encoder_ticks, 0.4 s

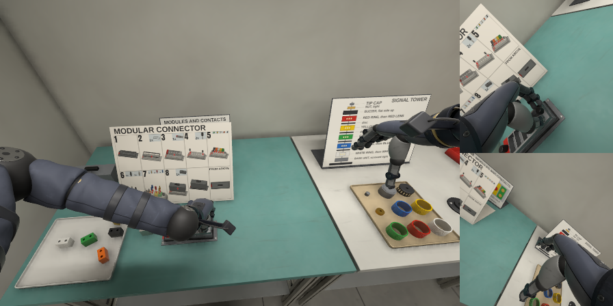R joints 19 123 -17 132 93 -43 42, 408 -363 337, 0 0 -100, 100 0 0, 96, tips 15 -12 123, 21 106 124, 4 106 125, -13 107 122, -28 104 102. L joints 87 23 -124 117 28 -64 105, 446 34 57, 0 0 -100, -97 26 0, 19, tips 15 -30 124, 24 -64 125, 6 -64 125, -10 -40 66, -21 -39 60. Torso joints 737. Base. Head -6 43. Camera 133 -7 654, 73 -8 -68, -10 -99 0
2270,3448,1859,3555,3105,1561,2520,96,15,-12,123,21,106,124,4,106,125,-13,107,122,-28,104,102,3038,2315,638,3384,2365,1316,3246,19,15,-30,124,24,-64,125,6,-64,125,-10,-40,66,-21,-39,60,737,0,0,2048,1982,2536

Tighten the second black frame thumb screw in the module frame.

2268,3448,1860,3555,3103,1561,2522,96,15,-12,123,21,106,124,4,106,125,-13,107,122,-28,104,102,2925,2193,779,3274,2539,937,3596,19,15,-30,124,24,-64,125,6,-63,125,-10,-40,66,-22,-39,59,738,0,0,2048,1981,2536
